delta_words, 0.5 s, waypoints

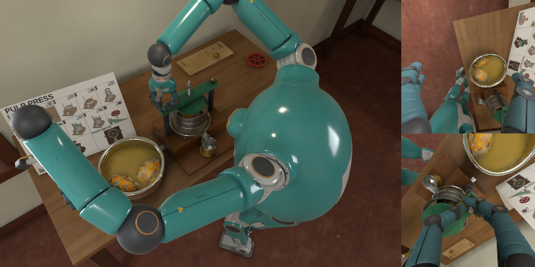R -113 835 683, -1 100 -1, -100 -1 8, 3, tips 0 -10 144, 12 1 143, -12 19 146. L -325 712 345, 0 100 0, -38 0 92, 126, tips 0 88 137, 12 -87 139, -12 -87 139. Base. Camera 1104, 2 83 56, 100 -2 0

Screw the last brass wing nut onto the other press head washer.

R ccw 1 close 3t500524486i500495498m500473487 L right 0 cw 1t500499501i500501500m500501500 B500500500
